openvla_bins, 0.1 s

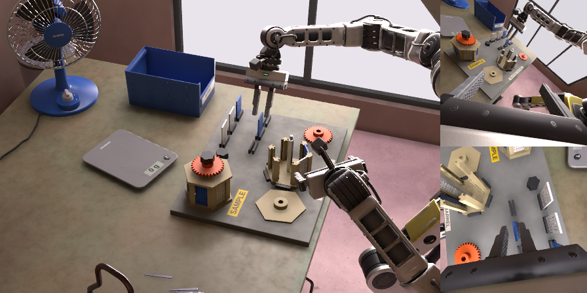R 114 -96 2037, -15 97 18, -95 -19 25, 23. L 224 49 1562, -7 -16 99, 96 -29 2, 110. Base. Camera 2006, -1 -78 -63

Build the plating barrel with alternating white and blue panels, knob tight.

128 130 130 128 128 128 53 128 128 128 128 128 128 255 128 128 128
